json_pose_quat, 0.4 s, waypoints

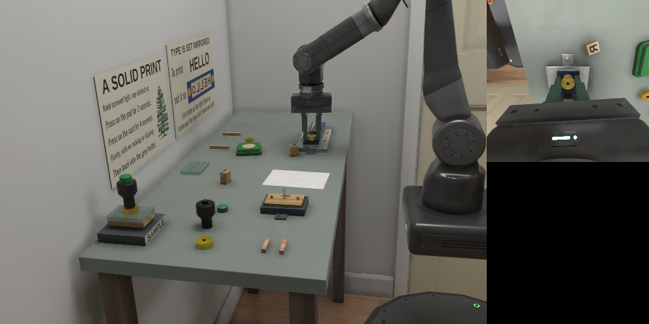R 428 -104 41, 0 0 -100, 100 7 0, 25. Base. Camera 289 1219 441, 24 -91 -33, -97 -23 -6
{"arm": {"position": [0.428, -0.104, 0.041], "rotation": [0.001, -0.683, -0.731, 0.000], "gripper": 0.025}, "base": [0.000, 0.000, 0.000]}

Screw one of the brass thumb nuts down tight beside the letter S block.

{"arm": {"position": [0.429, -0.103, 0.041], "rotation": [0.001, -0.907, -0.422, 0.000], "gripper": 0.020}, "base": [0.000, 0.000, 0.001]}
